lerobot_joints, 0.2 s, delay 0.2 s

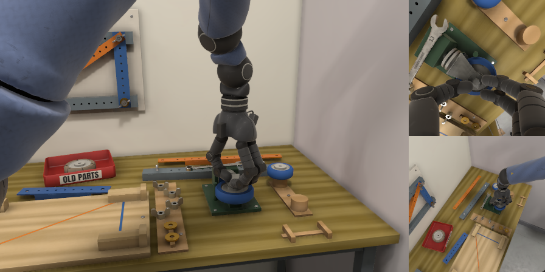R joints 3 142 -38 122 -37 30 -90, 407 -704 72, -2 2 -100, -90 -44 1, 14, tips 0 -19 158, 15 18 160, -15 17 160. Torso joints 467. Base. Camera -316 -415 434, 91 -28 -30, -30 -96 -2
{"j1.pos": 3.1, "j2.pos": 142.3, "j3.pos": -38.1, "j4.pos": 122.4, "j5.pos": -36.6, "j6.pos": 30.2, "j7.pos": -89.7, "grip.pos": 9, "thumb_x.pos": 0.0, "thumb_y.pos": -18.8, "thumb_z.pos": 158.4, "index_x.pos": 15.2, "index_y.pos": 17.7, "index_z.pos": 159.7, "middle_x.pos": -15.2, "middle_y.pos": 17.2, "middle_z.pos": 160.0, "t1.pos": 466.8, "forward.pos": 0.0, "left.pos": 0.0, "turn_left.pos": 0.0}

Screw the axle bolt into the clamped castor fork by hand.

{"j1.pos": -0.7, "j2.pos": 146.1, "j3.pos": -40.3, "j4.pos": 122.4, "j5.pos": -30.6, "j6.pos": 31.1, "j7.pos": -133.8, "grip.pos": 9, "thumb_x.pos": 0.0, "thumb_y.pos": -18.7, "thumb_z.pos": 158.4, "index_x.pos": 15.2, "index_y.pos": 17.6, "index_z.pos": 159.8, "middle_x.pos": -15.2, "middle_y.pos": 17.5, "middle_z.pos": 160.2, "t1.pos": 466.3, "forward.pos": 0.1, "left.pos": -0.1, "turn_left.pos": 0.0}
